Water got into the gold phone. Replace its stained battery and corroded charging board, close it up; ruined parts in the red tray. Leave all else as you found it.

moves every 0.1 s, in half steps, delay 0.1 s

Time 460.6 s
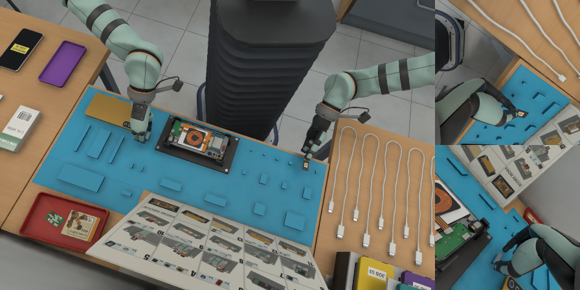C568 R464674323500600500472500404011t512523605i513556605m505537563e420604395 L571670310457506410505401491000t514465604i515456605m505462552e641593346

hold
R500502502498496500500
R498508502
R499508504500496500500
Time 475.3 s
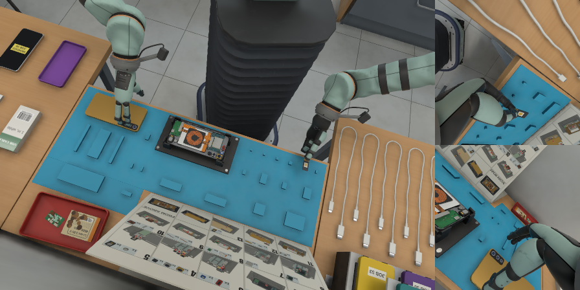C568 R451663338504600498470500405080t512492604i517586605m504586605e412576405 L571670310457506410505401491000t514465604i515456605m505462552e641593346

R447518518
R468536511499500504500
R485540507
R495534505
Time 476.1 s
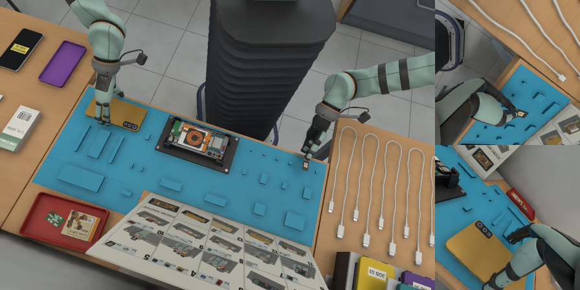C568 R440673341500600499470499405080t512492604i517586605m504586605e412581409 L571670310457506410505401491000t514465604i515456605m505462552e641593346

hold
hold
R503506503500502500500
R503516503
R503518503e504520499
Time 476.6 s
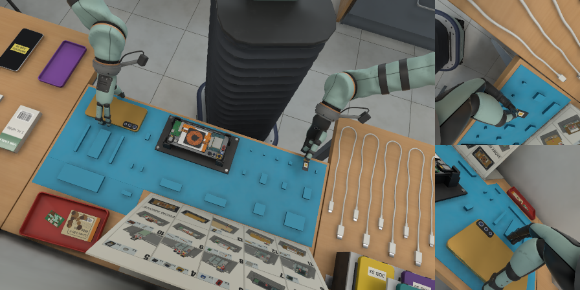C568 R440675341500600499469499405080t512492604i517586605m504586605e413584410 L571670310457506410505401491000t514465604i515456605m505462552e641593346

R503514503
R502506502
R502500502
hold
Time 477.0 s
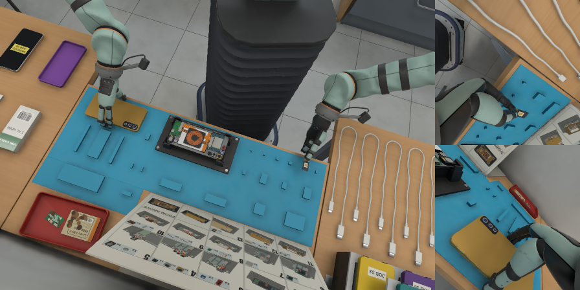C568 R440677342500600499469499405080t512492604i517586605m504586605e413586410 L571670310457506410505401491000t514465604i515456605m505462552e641593346

hold
Rt500506500i500493500m500494500
hold
Rm500494500
Rt501500500i501500500m500494500
Rt500508501i500494501m500497500
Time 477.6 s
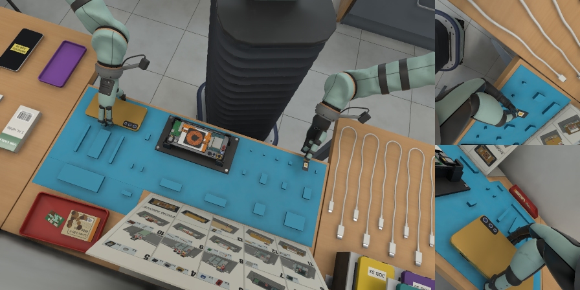C568 R440677342500600499469499405073t513495604i517581605m504581605e413586410 L571670310457506410505401491000t514465604i515456605m505462552e641593346

Rt500521502i500486502m500494501
Rt501533499i499479500m500491500
Rt502535499i499478500m500489500
Rt502534498
hold
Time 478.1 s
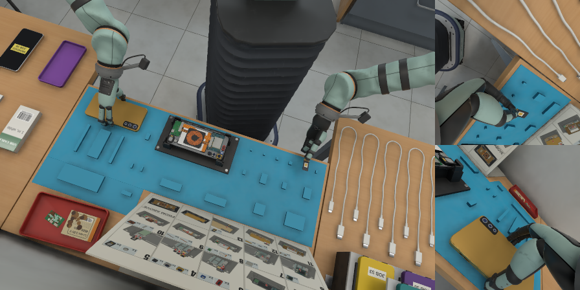C568 R440677342500600499469499405070t512498605i517580605m503581605e413586410 L571670310457506410505401491000t514465604i515456605m505462552e641593346

R500492502m500488500
R500482502
R502472502
R504462501
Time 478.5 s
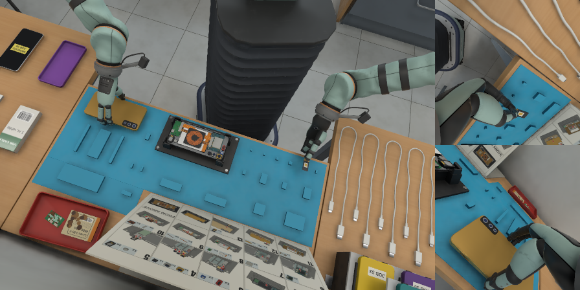C568 R440675342500600499469499405070t513498605i517580605m503581605e413584410 L571670310457506410505401491000t514465604i515456605m505462552e641593346

R504456501
R502454502
R512454497
R527456492
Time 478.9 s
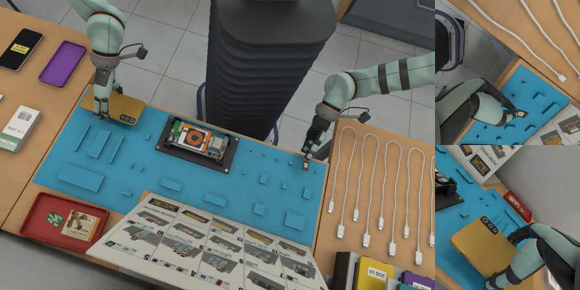C568 R442665341500600499469499405070t513498605i517580605m503581605e411573407 L571670310457506410505401491000t514465604i515456605m505462552e641593346

R546466486
R568482474e504556481
R585494468
R595496466
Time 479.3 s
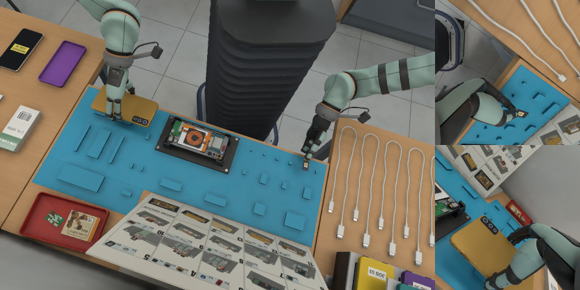C568 R455661336499600499469499405070t513498605i517580605m503581605e413584403 L571670310457506410505401491000t514465604i515456605m505462552e641593346

R599496467
R597496468t500533498
R597494466e557602444
R597496466500498500500
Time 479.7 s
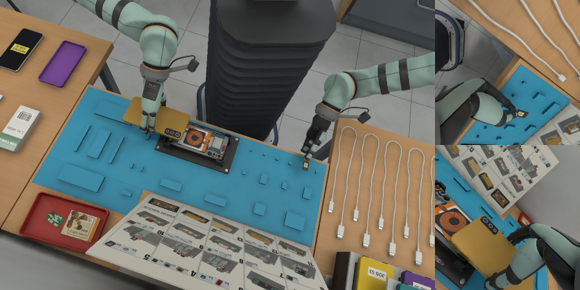C568 R477661328500600499469499405070t512498605i517580605m503581605e423610393 L571670310457506410505401491000t514465604i515456605m505462552e641593346

R593498467
R587500468
R570508476
R546520486e539528475
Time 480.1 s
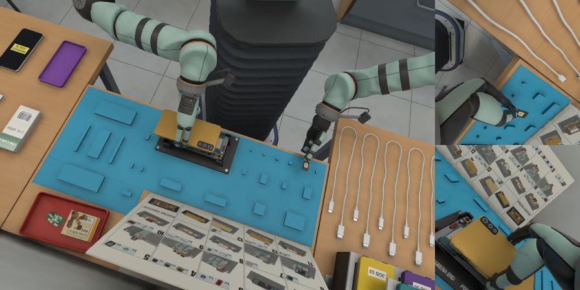C568 R496662321499600499470499405070t511498605i517580605m503581605e439626383 L572670310457506410505401491000t514465604i515456605m505462552e641593346

R523520495e517510486
R506510501
hold
hold
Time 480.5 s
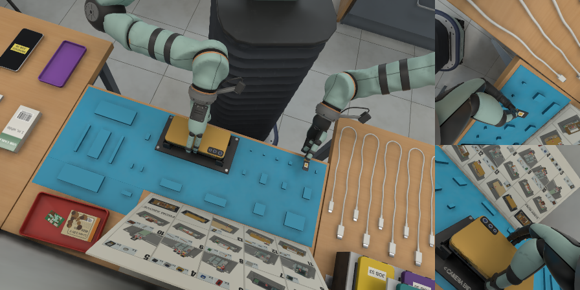C568 R499665320499600499470499405070t511498605i517580605m503581605e441627381 L572670310457506410505401491000t514465604i515456605m505462552e641593346

R500496502
R500500500
R500508500498502500500
R500512500
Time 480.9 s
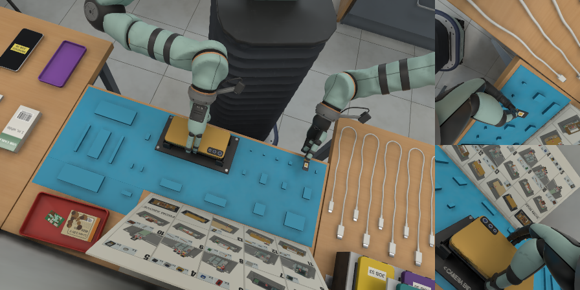C568 R499666320499600498469498405070t511498605i517580605m503581605e442627381 L572670310457506410505401491000t514465604i515456605m505462552e641593346

R500508502t503533498
R500504502
R500504502
R500504502
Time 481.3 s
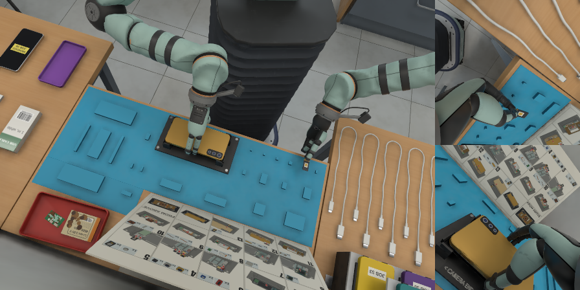C568 R499668320499600498469498405070t512498605i517580605m503581605e442627382 L572670310457506410505401491000t514465604i515456605m505462552e641593346

R500506502
hold
hold
hold
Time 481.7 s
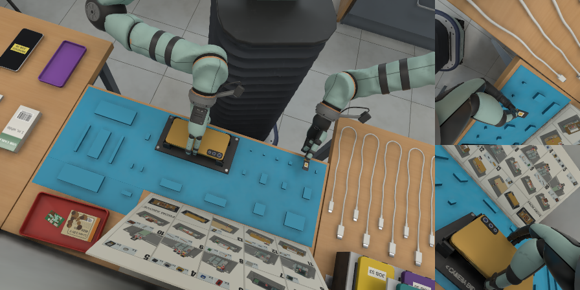C568 R499669320499600498469498405070t512498605i517580605m503581605e442628382 L572670310457506410505401491000t514465604i515456605m505462552e641593346

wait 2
Rt500517501i500489501m500494500
Rt500499500i500499500m500499500
Ri500501500m500501500
Rt500499500i500502500m500502500
Rt500499500i500502500m500503500
R500498502t500499500i500503500m500503500
Rt500498500m500503500
Rt500499500i500503500
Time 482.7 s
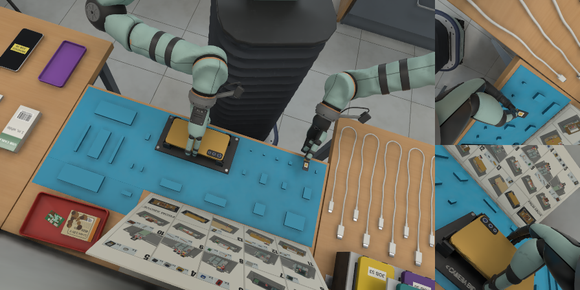C568 R499670320499600498469498405078t512494604i517584605m503584605e442628382 L572670310457506410505401491000t514465604i515456605m505462552e641593346

hold
Rt501500500
R500496502
R500492502
R498486502
R498480502
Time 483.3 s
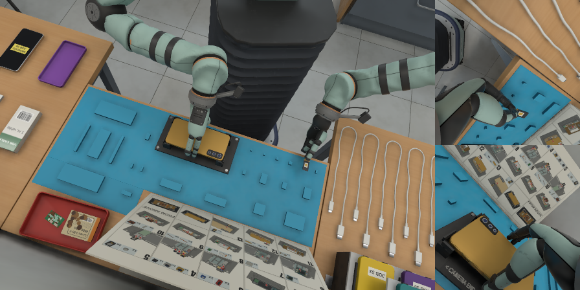C568 R499669320499600498469498405080t513493604i517586605m503586605e442628382 L572670310457506410505401491000t514465604i515456605m505462552e641593346

R498480502502498500500
hold
hold
hold
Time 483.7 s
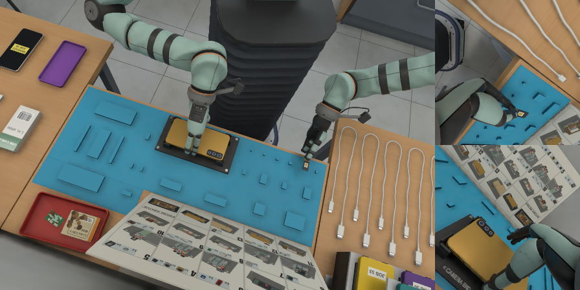C568 R498666320500600499470499405080t513493604i517586605m503586605e441627382 L572670310457506410505401491000t514465604i515456605m505462552e641593346

Rt500507500i500494500m500495500
Rt500513500i500489500m500489500
Rt500513500i500488500m500488500
Rt500501500i500497500m500497500
Rt500511500i500493500m500496500
